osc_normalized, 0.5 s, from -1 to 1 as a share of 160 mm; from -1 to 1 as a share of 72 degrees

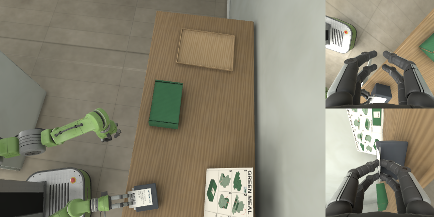R 636 -54 879, 99 1 -14, -14 0 -99, 0, tips 18 -5 145, 18 5 145, -18 4 146, -18 -6 145. L 579 261 959, 2 0 -100, 93 36 2, 12, tips 19 14 147, 18 -14 147, -18 -13 147, -18 14 147. Base. Camera 785 -35 2089, 6 33 -94, 99 -13 1

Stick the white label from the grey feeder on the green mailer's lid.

[-0.103, 0.001, 0.257, -0.001, 0.056, 0.000, 1.00, 0.000, 0.000, 0.000, 0.000, 0.000, 0.000, 0.000, 0.000, 0.000, 0.000, 0.000, 0.000, -0.003, -0.001, 0.002, 0.000, 0.000, 0.000, 0.80, 0.000, 0.000, 0.000, 0.000, 0.000, 0.000, 0.000, 0.000, 0.000, 0.000, 0.000, 0.000, 0.000, 0.000, 0.000]
